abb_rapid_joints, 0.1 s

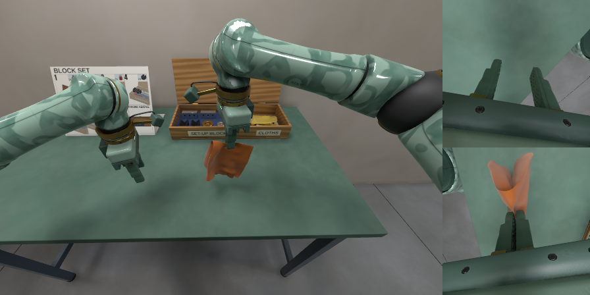R joints 107 15 -83 90 139 -122 15, 478 -24 1065, 1 1 -100, 97 22 1, 3. L joints 85 49 -68 116 136 -132 43, 440 223 998, -1 0 -100, -94 -35 1, 43. Torso joints 300. Base. Head 0 43. Camera 164 0 1341, 73 0 -68, 0 -100 0
T_ROB_R: MoveAbsJ [106.6,14.8,-83.2,89.9,139.4,-121.9,15.2], vmax, fine, tool0;
T_ROB_R: g_MoveTo 2.7;
T_ROB_L: MoveAbsJ [85.1,49.5,-67.9,115.9,135.7,-132.1,43.0], vmax, fine, tool0;
T_ROB_L: g_MoveTo 43.0;
Set_torso [300.4];
Set_base [0.0,0.0,0.0];
Set_head [-0.1,43.0];

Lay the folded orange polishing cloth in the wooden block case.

T_ROB_R: MoveAbsJ [108.5,15.4,-84.2,89.7,140.8,-121.3,23.3], vmax, fine, tool0;
T_ROB_R: g_MoveTo 2.2;
T_ROB_L: MoveAbsJ [85.0,49.5,-67.9,115.9,135.7,-132.1,43.0], vmax, fine, tool0;
Set_base [-0.1,0.0,0.0];
Set_head [0.0,43.0];
